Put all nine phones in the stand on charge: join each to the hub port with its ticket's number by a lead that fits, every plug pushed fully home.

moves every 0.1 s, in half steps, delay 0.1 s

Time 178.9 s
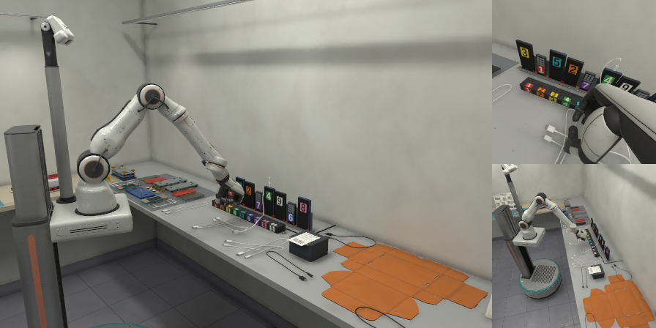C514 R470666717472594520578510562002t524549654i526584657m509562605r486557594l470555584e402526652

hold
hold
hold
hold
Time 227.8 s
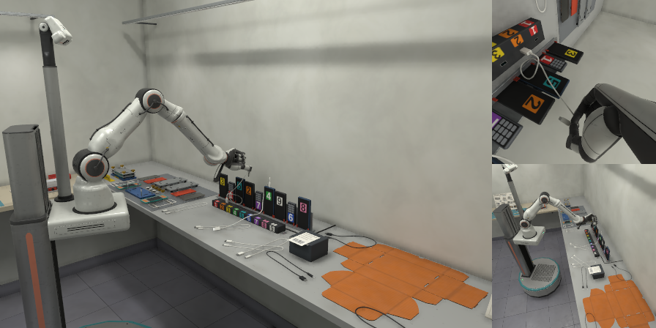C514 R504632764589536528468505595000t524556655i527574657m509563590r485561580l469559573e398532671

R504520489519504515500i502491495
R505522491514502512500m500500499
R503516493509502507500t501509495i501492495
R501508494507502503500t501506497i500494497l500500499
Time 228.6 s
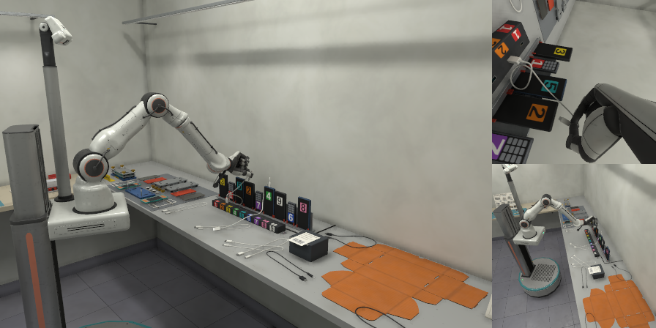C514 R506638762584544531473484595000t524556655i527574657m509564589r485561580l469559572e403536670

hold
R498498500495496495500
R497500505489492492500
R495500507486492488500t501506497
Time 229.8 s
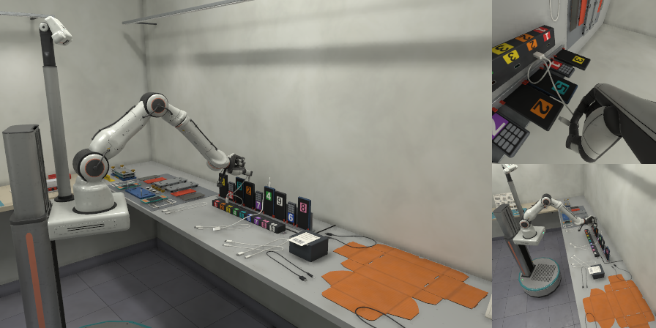C514 R504639766587534534460513591000t524556655i527574657m509564589r485561580l469559572e401536672

R495500507488494490500
R499502504493496493500
R503504504
R505506503
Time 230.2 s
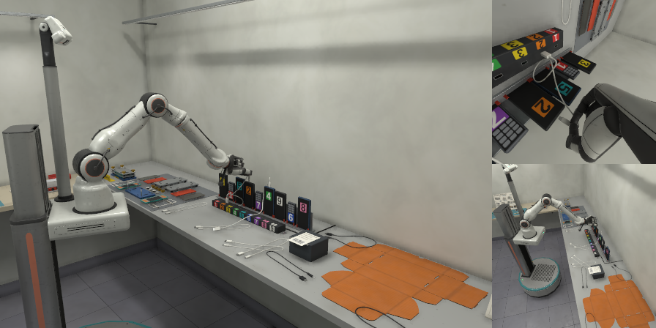C514 R504640768588532535457522587000t524556655i527574657m509564589r485561580l469559572e401536673

R503506504t501507497i501494497
Rt501505497i501495497
R500500500t501506497m500500501
R500500500t501507496i500494496
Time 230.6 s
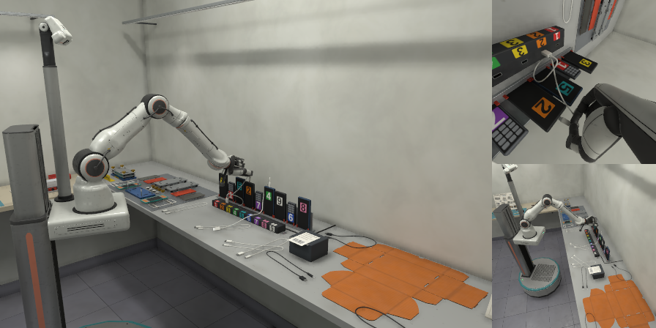C514 R505641769588532535457522587000t524556655i527574657m509564589r485561580l469559572e402538674

R500502500502500498500t501508496
R495502495509496491500t502509496i502492496
R490502489517492481500t502510495i502491495
R489504483520492475500
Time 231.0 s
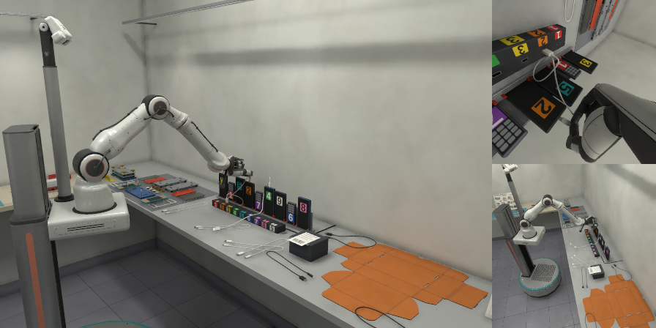C514 R504641769589526538456520587000t524556655i527574657m509564589r485561580l469559572e403539674

R489506483520492473500m500500499
R489508483520492473500
R491510483521494477500
R496508485519496495500
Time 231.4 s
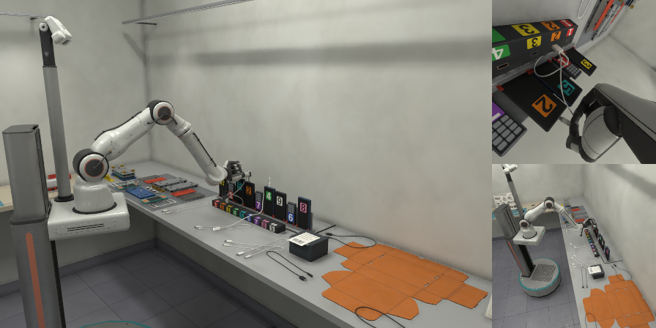C514 R502640767589503546454516588000t524556655i527574657m509564589r485561580l469559572e407544674

R502506488518498511500
R504504489517500520500
R504506489515500520500
R503506491508500513500
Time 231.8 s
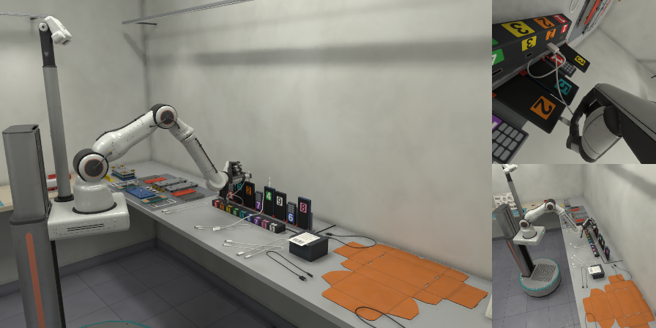C514 R503640765588503547453500588000t523556655i527574657m510564589r485561580l469559572e410548674

R499506494503500506500
hold
hold
R497500496
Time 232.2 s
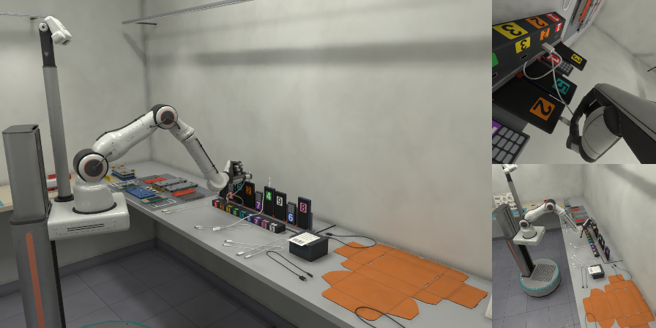C514 R503640765588506547453496588000t523556655i527574657m510564589r485561580l469559572e411549673

R499494496
R499488496
R500484498498498500500t502509495i501492495
R498488500490496502500t502506497i501494497
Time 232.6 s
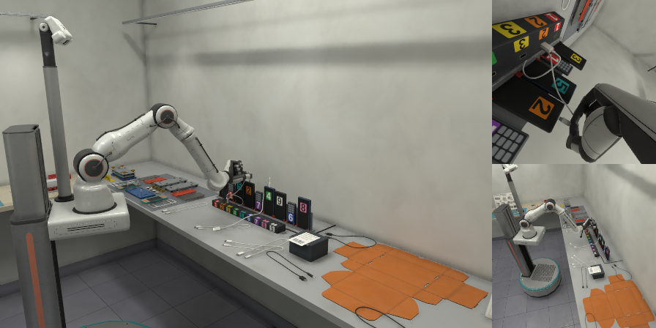C514 R503639765588506547453496588000t523556655i527574657m510564589r485561580l469559572e410548673

R498492500480496503500t502505497i501495497m500500501
R496494501474496504500t502506497
R496492501472496504500t502507497i501494497
R496494501473496506500t501508496i501493496
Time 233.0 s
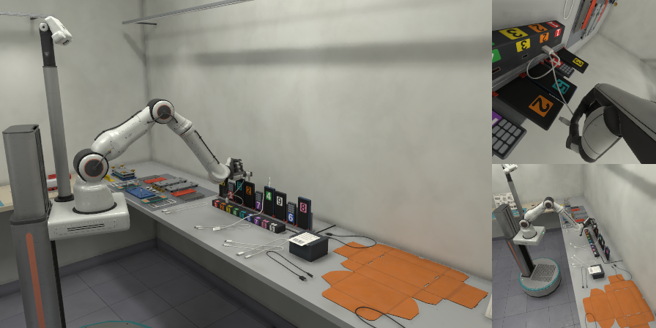C514 R503638766586515548450509586000t524556655i527574657m510564589r485561580l469559572e408543671

R496494503475496506500i501492496
R498494502476496504500t502510495i502491495
R498496500478498503500
R498494498485498504500i502491494
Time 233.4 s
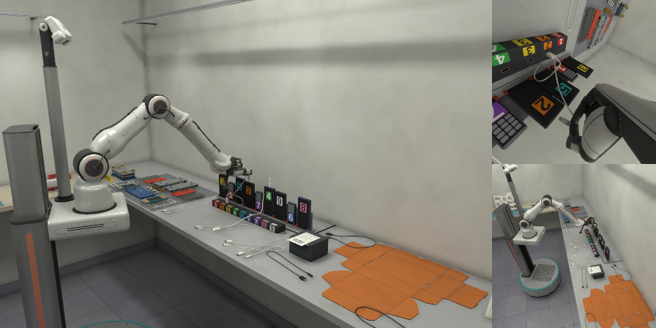C514 R503638766584526547447523582000t524556655i527574657m510564589r485561580l469559572e404538670

R498496498492500503500
Rm500500499
Rt501508496i501493496
R498496498500500500500t501505497i500495497
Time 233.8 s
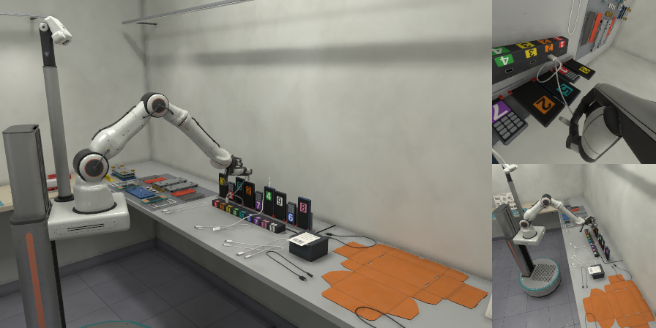C514 R503638766584530546447527580000t524556655i527574657m510564589r485561580l469559572e403536670

Rm500500501
hold
hold
R504500499502502498500
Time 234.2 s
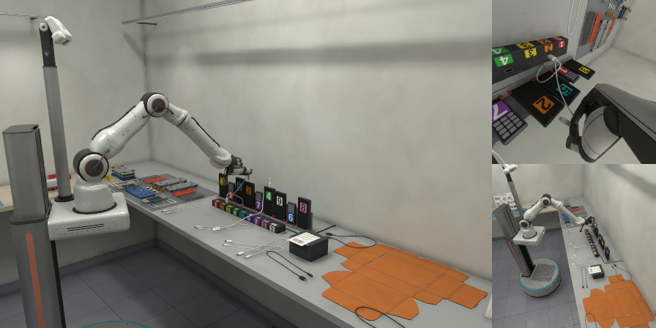C514 R502638767584530546447527580000t524556655i527574657m510564589r485561580l469559572e402536670

R511502502501506494500
R513502504501506492500
R513500504501506494500t501506497i501495497
R508500499501504496500
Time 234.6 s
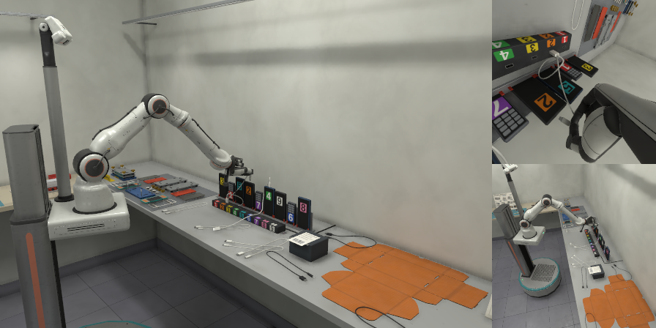C514 R505639767586526543450529582000t524556655i527574657m510564589r485561580l469559572e403537671

R502498498
hold
hold
hold
R500498498500502500500
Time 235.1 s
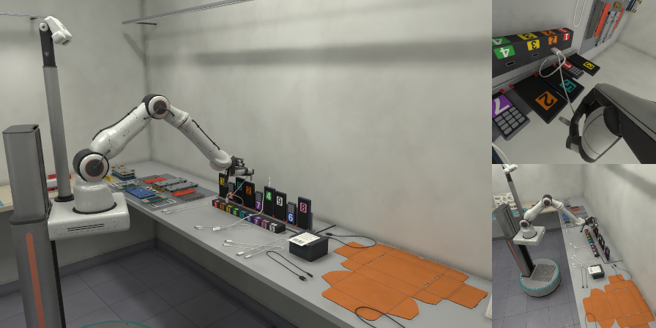C514 R506639768587525542452529583000t524556655i527574657m510564589r485561580l469559572e403538672

hold
R498500498
hold
R500502498
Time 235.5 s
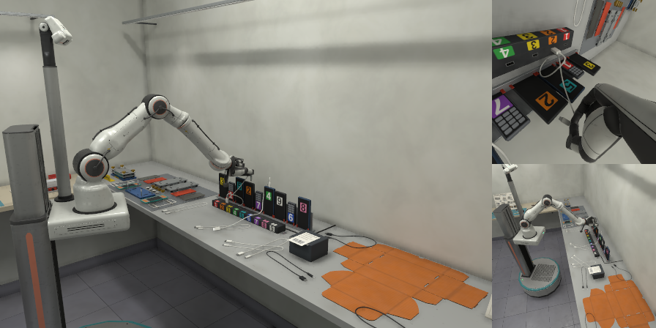C514 R506639768588525541453529583000t524556655i527574657m510564589r485561580l469559572e403538672

hold
R500500498
R499500496
R497502496
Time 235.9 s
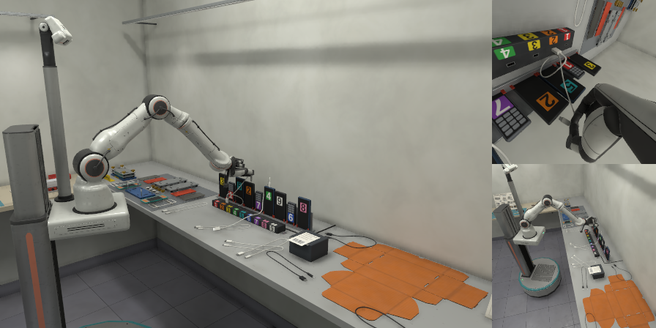C514 R506640768588525541453529583000t524556655i527574657m510564589r485561580l469559572e403538673

hold
R498500498
R500502498
hold
